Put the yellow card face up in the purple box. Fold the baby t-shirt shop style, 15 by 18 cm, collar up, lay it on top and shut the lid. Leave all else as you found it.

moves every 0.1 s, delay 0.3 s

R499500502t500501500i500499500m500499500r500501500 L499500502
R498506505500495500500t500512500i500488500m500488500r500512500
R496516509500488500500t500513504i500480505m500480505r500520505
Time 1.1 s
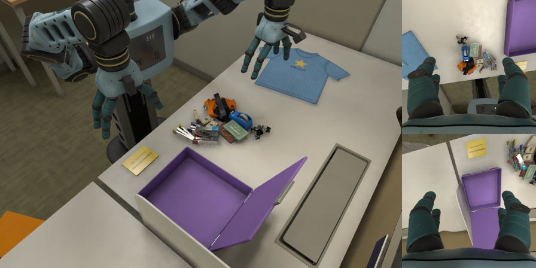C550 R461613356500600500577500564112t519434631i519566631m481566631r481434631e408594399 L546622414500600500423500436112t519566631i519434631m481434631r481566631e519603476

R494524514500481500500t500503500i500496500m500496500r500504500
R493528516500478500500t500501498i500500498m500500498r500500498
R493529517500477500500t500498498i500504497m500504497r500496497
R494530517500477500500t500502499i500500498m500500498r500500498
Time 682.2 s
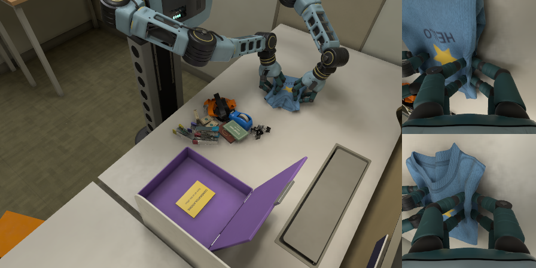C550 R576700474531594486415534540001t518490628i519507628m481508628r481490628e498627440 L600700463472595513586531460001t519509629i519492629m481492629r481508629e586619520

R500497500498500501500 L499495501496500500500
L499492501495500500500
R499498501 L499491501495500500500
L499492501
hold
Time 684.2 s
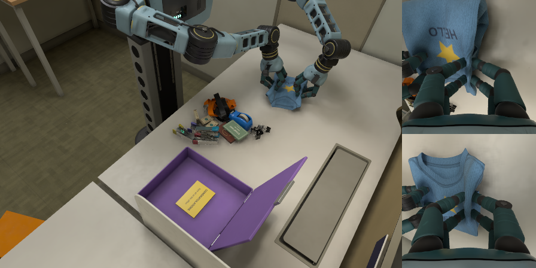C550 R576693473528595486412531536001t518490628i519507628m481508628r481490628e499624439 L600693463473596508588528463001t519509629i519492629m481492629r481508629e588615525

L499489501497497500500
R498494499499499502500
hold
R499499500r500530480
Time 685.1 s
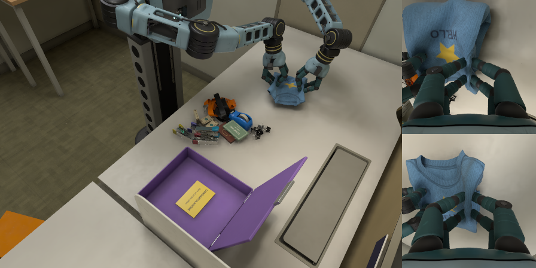C550 R575688472521596484408525529001t519490628i519507628m481508628r481491628e500620440 L601688464472596500591526467001t519509629i519492629m481492629r481508629e590612532

hold
hold
hold
R499499500
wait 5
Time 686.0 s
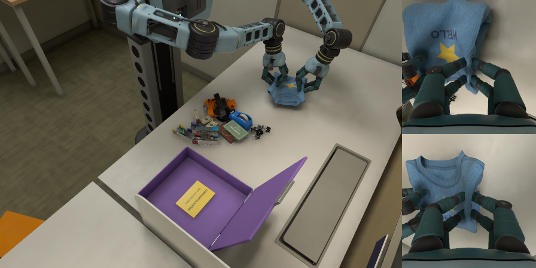C550 R575688472521596484408525530001t519490628i519507628m481508628r481491628e500620440 L601688464472596500591526467001t519509629i519492629m481492629r481508629e590613532

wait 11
R497499499 L497499498 B500500501
R495499497500501500500 L495499495500501500500 B501500505
R493499494500502500500 L493499492500502500500 B503500509
R491499491500503500500 L490500489500503500500 B505501513
R489500489500504500500 L487500486500504500500 B505501517
R487500487500504500500 L485500483499505500500 B506501519
R485499487500505500500 L484498482499505500500 B506501520
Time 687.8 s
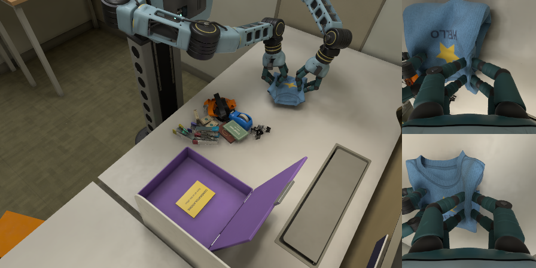C550 R575688472522596484408526529001t519490628i519507628m481508628r481491628e501620439 L601688464472596500591526467001t519509629i519492629m481492629r481508629e590613532

R484499486500505500500 L483498481500505500500 B506501520
R485499486500505500500 L484499482500505500500 B506500520
R486499487500505500500 L485499483500504500500 B506500518
R488500488500504500500 L486499485500504500500 B504501515
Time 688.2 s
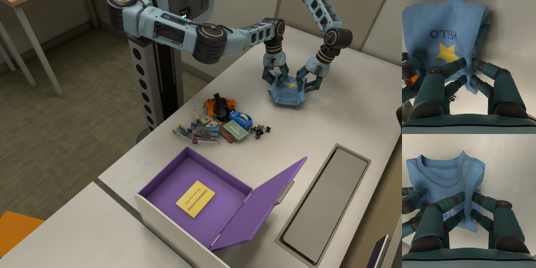C550 R576688473522596484408526529001t519490628i519507628m481508628r481491628e505620434 L601688464472596500591526467001t519509629i519492629m481492629r481508629e590613533

R490500491500503500500 L489499488500503500500 B503501512
R493499494 L492499493 B502500508
L495499496
R497499497500501501500
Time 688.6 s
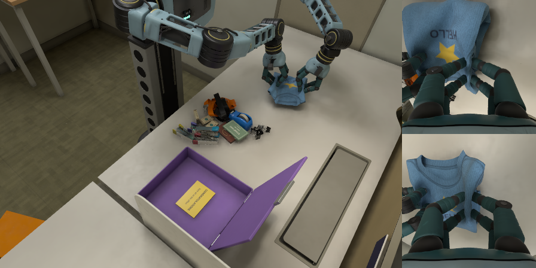C550 R576688472522596484408526529001t519490628i519507628m481508628r481491628e510619429 L601688464472596500591527467001t519509629i519492629m481492629r481508629e590614533

hold
hold
hold
L499499500
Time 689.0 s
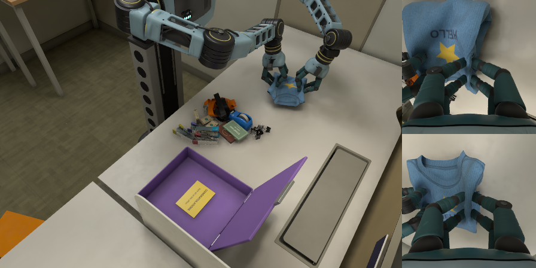C550 R575688472521596484408525529001t519490628i519507628m481508628r481491628e510619427 L600688463472596500591527467001t519509629i519492629m481492629r481508629e590614532

hold
hold
R499504501501501498500 L499504500502502500500
R500509503502503496500 L499508500504504500500
R500513503503504495500 L498512499505505499500
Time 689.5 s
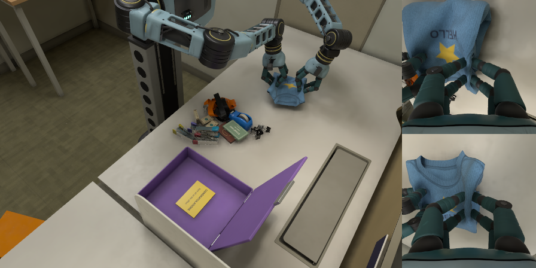C550 R575688472521596484408525530001t519490628i519507628m481508628r481491628e510619427 L600688463472596500591527467001t519509629i519492629m481492629r481508629e590614532

R500514504503504494500 L498513498505505499500
R500513504503504494500 L498514499505505499500
R500513504503504494500 L499514499505505499500
R500512503501503494500 L499512499504504499500
